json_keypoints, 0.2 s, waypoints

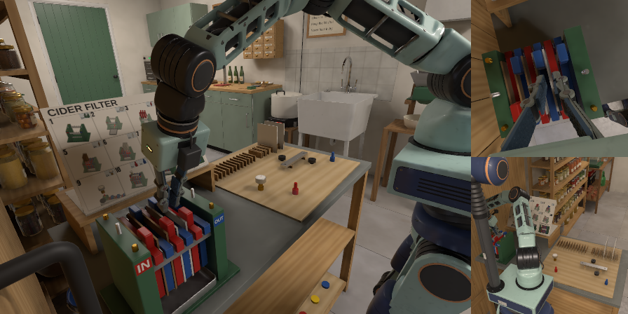R 412 502 216, 39 -1 -92, -2 -100 1, 14. Base. Camera -2 723 486, 65 -66 -38, -72 -69 -4
{"arm": {"points": [365.3, 503.4, 326.1, 412.8, 518.7, 215.7, 412.1, 484.7, 215.9]}, "base": [0.0, 0.0, 0.000]}

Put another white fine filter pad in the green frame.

{"arm": {"points": [372.0, 482.3, 356.1, 419.4, 497.3, 245.6, 418.6, 463.3, 245.9]}, "base": [0.5, -0.7, 0.000]}
